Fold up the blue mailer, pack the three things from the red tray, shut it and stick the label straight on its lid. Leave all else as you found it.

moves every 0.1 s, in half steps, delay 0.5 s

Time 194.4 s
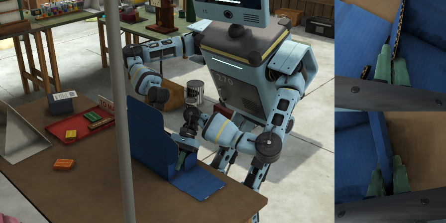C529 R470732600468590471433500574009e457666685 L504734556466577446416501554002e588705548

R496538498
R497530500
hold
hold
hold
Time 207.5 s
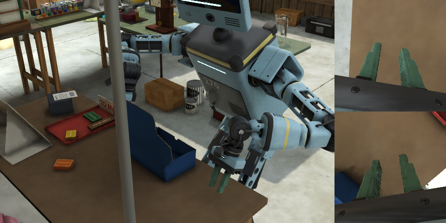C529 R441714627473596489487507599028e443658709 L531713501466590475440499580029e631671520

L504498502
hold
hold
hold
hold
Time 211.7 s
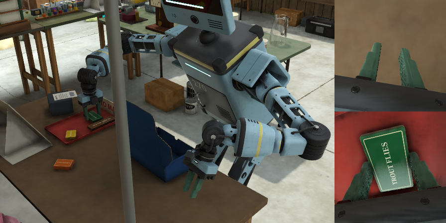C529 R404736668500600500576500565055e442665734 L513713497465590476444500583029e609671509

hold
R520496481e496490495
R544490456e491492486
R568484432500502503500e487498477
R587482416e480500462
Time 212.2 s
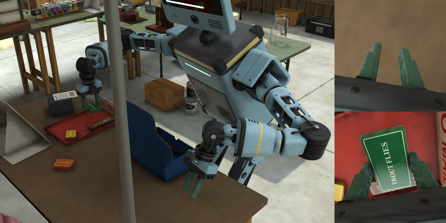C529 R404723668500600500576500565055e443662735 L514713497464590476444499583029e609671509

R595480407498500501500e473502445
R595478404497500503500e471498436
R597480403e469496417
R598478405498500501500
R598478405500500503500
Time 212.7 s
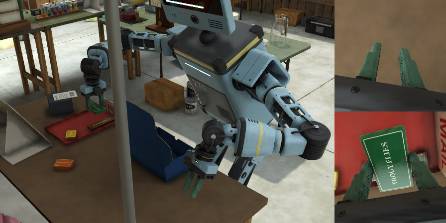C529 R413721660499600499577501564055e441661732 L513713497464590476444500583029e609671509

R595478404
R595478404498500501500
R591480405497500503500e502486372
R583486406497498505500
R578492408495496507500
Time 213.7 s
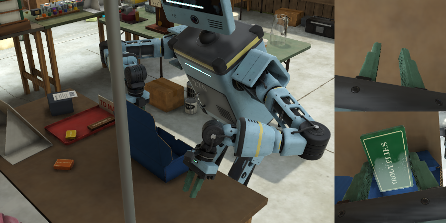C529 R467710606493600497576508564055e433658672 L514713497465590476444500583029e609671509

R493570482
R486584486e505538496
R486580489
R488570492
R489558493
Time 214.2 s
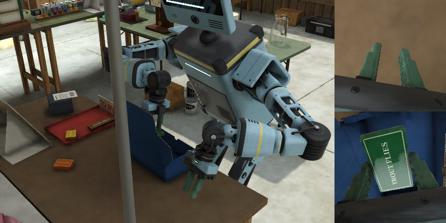C529 R481710588483598487574521564055e440657654 L514713497465590476444499583029e609671509

R493538495
R497518497
hold
R500502500500500500515
R500502500500500500510
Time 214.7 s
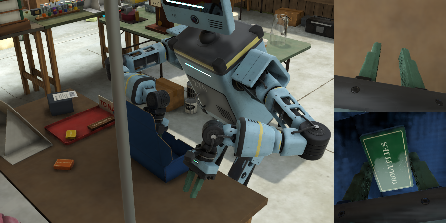C529 R478730584483597486574522563055e441668653 L514713497465590476444500583029e609671509

hold
hold
hold
hold
R505466506
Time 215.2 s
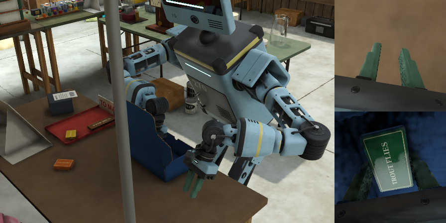C529 R478736583483597485574523563062e441671653 L514713497464590476444499583029e609671509

R512430511
R514412511
R516412513
R510418515502502499500
R499434521503506500489
R475460539506516501500
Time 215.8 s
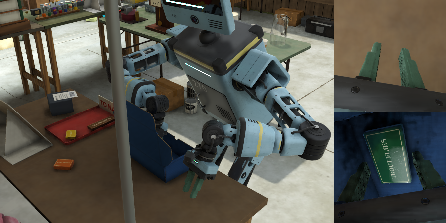C529 R479728584483597485574523563065e441667653 L513713497464590476444499583029e609671509

R448486560510528500500
R425506579512538498500
R414518588510546500500e469502592
R412518598504556499500e475502603
R413514602500566500500e480506617
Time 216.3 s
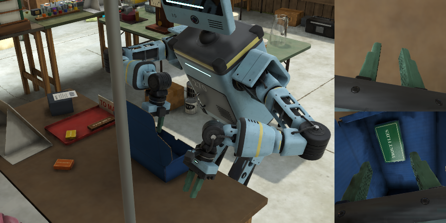C529 R480710589482598487576522561054e439658654 L514713497464590476444499583029e609671509

R414518604496568498500e488512628
R412522600493568495500e499514632
R406520597492566494500e511512630
R405516593491566492500e521508617
R404508591491566489500e527502609
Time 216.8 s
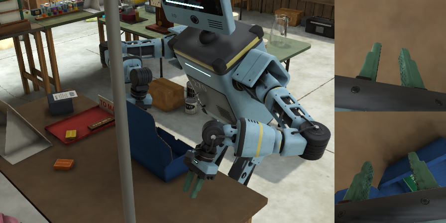C529 R458712612481598501595518524054e432657676 L513713497464590476444499583029e609671509

R409502587491564486500
R421506574493556488500
R439518558494546489500
R463534533498528494500
R485542513
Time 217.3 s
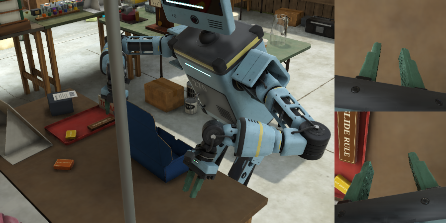C529 R433717639490599503591511461054e433660711 L513713497464590476444499583029e610671509

R498530501
hold
hold
hold
R501522502
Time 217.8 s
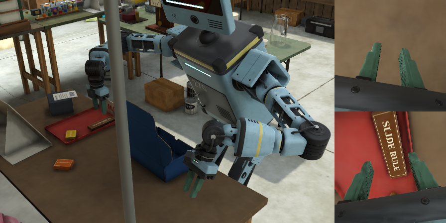C529 R417723654501600500569500427054e439663728 L514713497465590476444500583029e609671509

R501544502
R501552502
R500546500
R500534500
R500520500
hold
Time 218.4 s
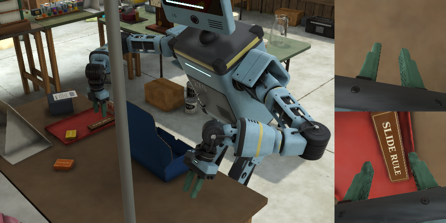C529 R417728654500600500569500428054e439665728 L514713497464590476444499583029e609671509

R500502500
R500500500500498500474
hold
R500500500500500500500
hold
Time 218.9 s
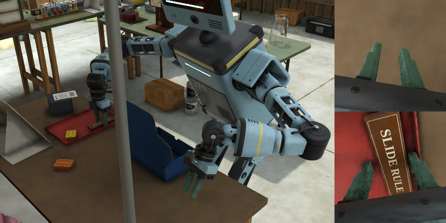C529 R417737654500600500569500428054e439668727 L513713497465590476444499583029e609671509

R500496500
R500480500e500486503
R500460500
R500440500
R500432500
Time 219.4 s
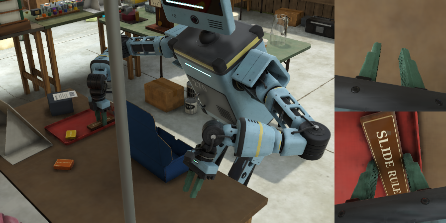C529 R417737654500600500569500428039e439668727 L513713497464590476444499583029e609671509

R502454499
hold
R500500500
hold
R505498496500498500500
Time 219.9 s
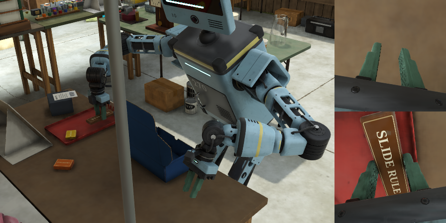C529 R417727654500600500569500428039e439664728 L513713497465590476444500583029e609671509

R524492473497486500500
R548486442496474498500
R572480418495460497500e477496446
R588474405495450497500e473494429
R599470406496442501500e474494421
R607468413495436507500e478490412
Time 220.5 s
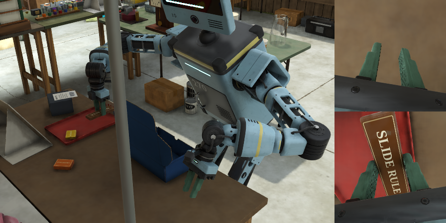C529 R417723654500600500570500428039e439663728 L513713497465590476444500583029e609671509

R610468420493434511500
R613470423493434511500
R612474422494440502500
R611480417497446497500e504492381
R607486413501452494500e516492368
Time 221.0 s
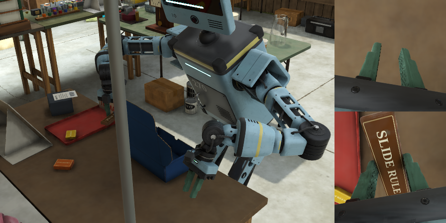C529 R438718633502600497592497462039e433662712 L513713497465590476444500583029e609671509

R603488408503454495500e528494364
R598492405506454498500e544492358
R591494405505454503500
R577508417507460505500
R560526431504470505500
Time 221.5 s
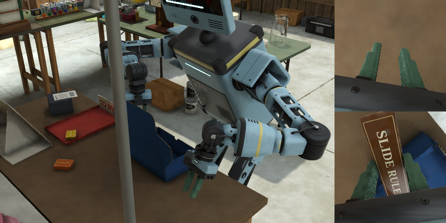C529 R469710611499600492598502519039e431659683 L513713497465590476444500583029e609671509

R534550459501482502500
R511570486
R499582498500500500500
R498584501
R500574500
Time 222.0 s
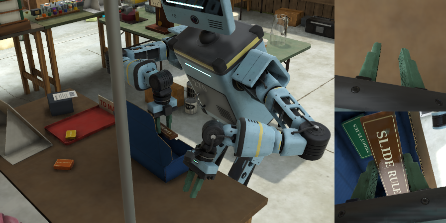C529 R494709586501600499581500558039e444657646 L514713497465590476444500583029e609671509

R500562500
R498540501
R498520501
hold
R500502500500500500515
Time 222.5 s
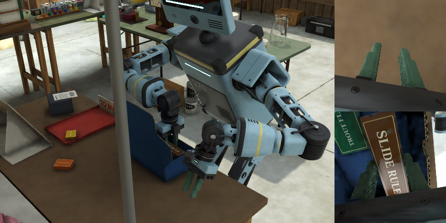C529 R499728581500600501576500565039e449667640 L513713497465590476444500583029e609671509

R500500500500500500510
hold
hold
hold
hold
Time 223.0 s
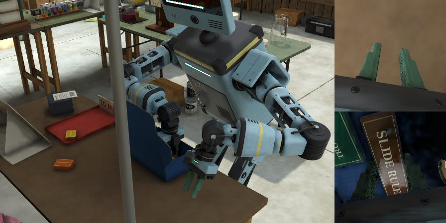C529 R499737581500600500576500565039e450673640 L513713497464590476444499583029e609671509

R500464500
R500430500
R499412498
R500408500
R494414502498500501500
R485428507498502504520
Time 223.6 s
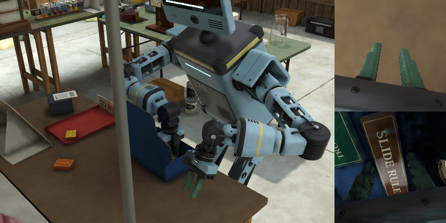C529 R499737581500600500576500565049e450673640 L514713497465590476444499583029e609671509

R458450521499506511500
R428470538497512515500
R403486556497514515500e452474578
R394494569499514511500e449482596
R394494579501514504500e452492609
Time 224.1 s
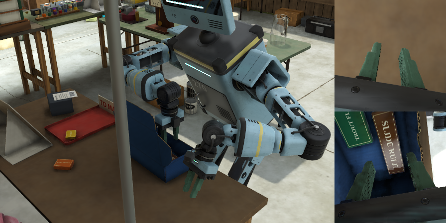C529 R499715581500600499576501565049e448661641 L514713497464590476444499583029e609671509

R393494584502514499500e460496618
R391496581502514496500
R387500574502514493500
R380510562502514493500
R376518550502516496500
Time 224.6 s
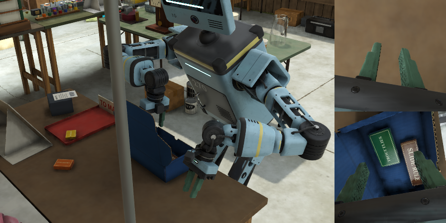C529 R478707593488599498582511556069e438653657 L513713497464590476444499583029e609671509

R373526537500518497500
R371530528499518498500
R370530524499518498500
R371528525499520498500
R373520528497520497500
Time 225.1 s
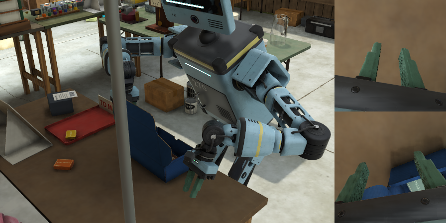C529 R444707615493600500590506544069e431655692 L514713497464590476444499583029e610671509

R377516533499520496500e500500490
R393516530499518496500
R415522525500514497500
R455538514499508498500
R483546504500504500500
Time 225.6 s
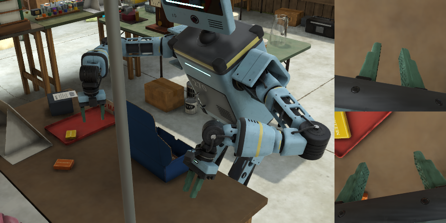C529 R412714622496600500596504529069e431659697 L514713497465590476444500583029e609671509

R496532498
hold
hold
hold
R500522497
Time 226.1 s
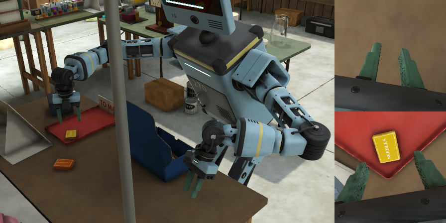C529 R387722630501600500599499514069e431663693 L513713497465590476444500583029e609671509

R500542497500498500500
R500552500
R498546501
R500536500
R500518497
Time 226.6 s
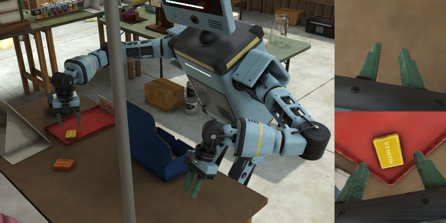C529 R386725629500600500599500514069e431664692 L514713497464590476444499583029e609671509

R502508499
R500502500
hold
R500500500500500500464
hold
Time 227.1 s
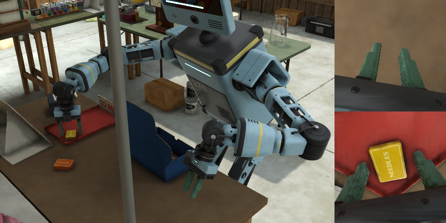C529 R386736629500600500599500515069e431669691 L513713497465590476444500583029e609671509

hold
hold
hold
hold
R500496500
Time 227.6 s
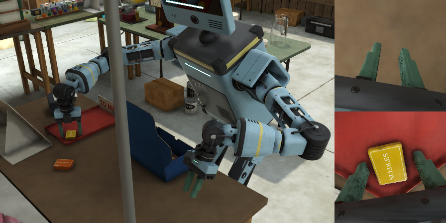C529 R386737629500600500599500515065e432669690 L513713497464590476444500583029e609671509

R500478500
R500458500
R500440500
R500434500
R500454500
R500484500
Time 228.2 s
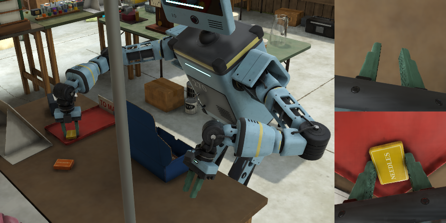C529 R386737629500600501599500515044e432669690 L513713497465590476444499583029e609671509

R500500500500500500500
hold
R506498498500498500500
R532490489498488501500
R568478478497476503500
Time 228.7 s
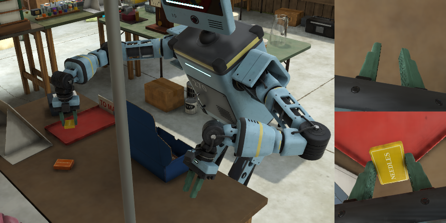C529 R386723629500600500599500515044e431663692 L514713497464590476444499583029e609671509

R601466469497464503500
R622458463497456503500e501478523
R632456459497450503500e500476510
R636458458497446503500
R634458458498442504500
R634460458501436504500
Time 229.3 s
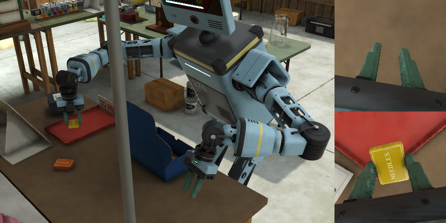C529 R394721627499600499597501524044e431662696 L513713497465590476444499583029e609671509

R634462452502430506500
R633470445504424507500e503476418
R624484430504420507500e511478396
R615498414505420506500
R605508401505422506500
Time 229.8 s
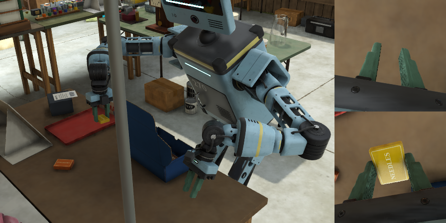C529 R429710616496600495575507566044e431657697 L513713497465590476444499583029e609671509

R600514398504424507500
R597512400502428506500
R594508403504430505500
R584516410504436505500
R569530423501448504500
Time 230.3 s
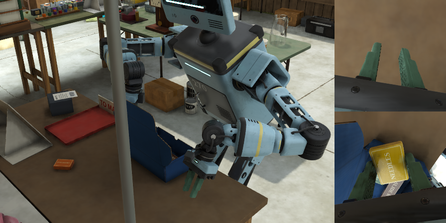C529 R463704599492600494513507599044e433652672 L514713497465590476444500583029e609671509

R536552450498468501500
R508570475500486500500
R494582489
R492586494
R492578494
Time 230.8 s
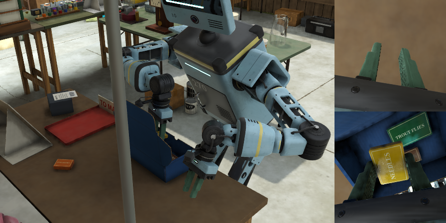C529 R490708573490599494447500585044e449653639 L514713497465590476444500583029e609671509

R493564495
R496540498
R497520500
hold
R500502500500500500514
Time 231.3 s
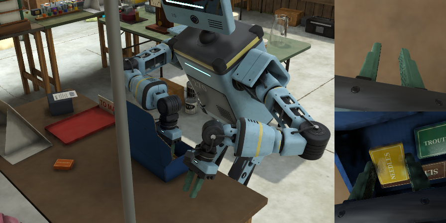C529 R494729565491599493435499576044e456666633 L513713497465590476444500583029e609671509

R500500500500500500510
hold
hold
hold
hold
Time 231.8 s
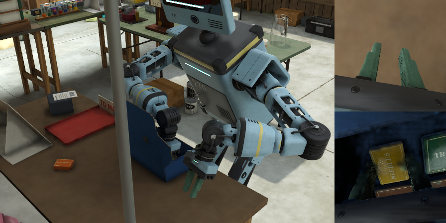C529 R493736565491599492435500576044e456669633 L513713497464590476444500583029e609671509

R503464503
R505428506
R507410505
R508408506
R503410513500504497500
R492418522499510493500
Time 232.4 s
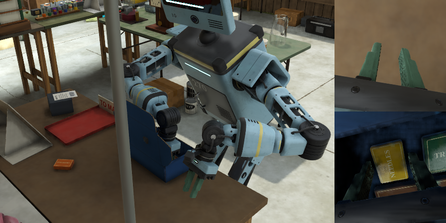C529 R493736565491599492435500576054e456669633 L514713497465590476444499583029e609671509

R468428547497526484500
R442438571497542474500e431484593
R423442583496552470500
R415438582493558467500
R410430573492562465500
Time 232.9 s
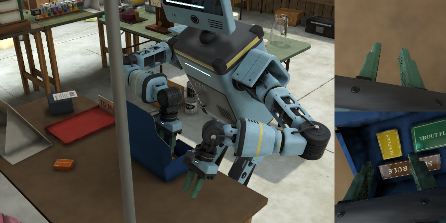C529 R494711567492599492437501577054e452655636 L514713497464590476444499583029e609671509

R403426564493564467500
R391438556495566465500
R381456548498568466500
R372478540501570466500
R369498527501570466500e498512567
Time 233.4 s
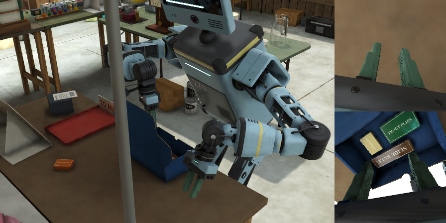C529 R479695584510599487472515595054e437653659 L513713497464590476444499583029e610671509

R370508505501568466500
R378508486499562470500
R396506474500554474500
R420506472499542480500
R459504482498522488500
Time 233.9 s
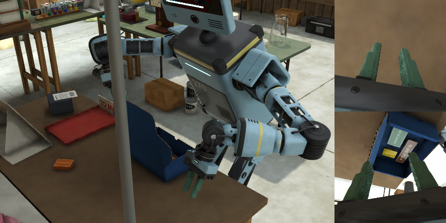C529 R448681599528591470539518590054e431655689 L513713497464590476444499583029e610671509

R488502492
R500500497
R502500499500500503500
R500500500
B499499501
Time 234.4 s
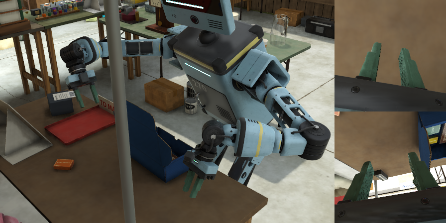C529 R418682596532583453583500556054e431657690 L513713497465590476444500583029e609671509

B492495505
B481488514
B469480523
B460473530
B455469533
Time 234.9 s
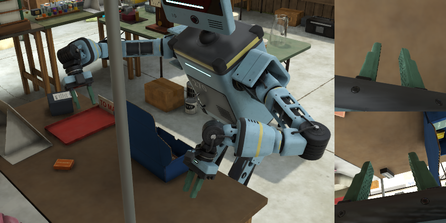C529 R416683595531582452584500554054e431658690 L514713497464590476444499583029e610671509

B457470532
B462474528
B472481521
B484489513
hold
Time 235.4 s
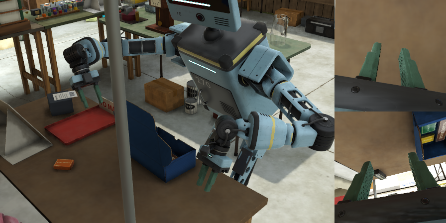C529 R426683599534582454581500559054e434658695 L529713507466591474439499579029e624671525

hold
hold
hold
hold
hold
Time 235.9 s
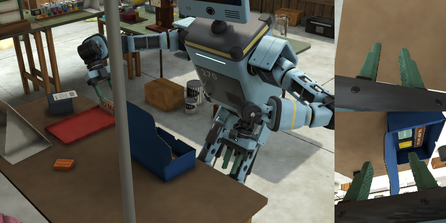C529 R439682608538582457575500566054e438658703 L550712526468590471431500573029e643671552

hold
R506506501497508503504 L487496497498518501527
R514514501495514507500 L473490496495540504500
R519532492495510504500 L462488495494556508500
R519542479498504501497 L454486494492568509500
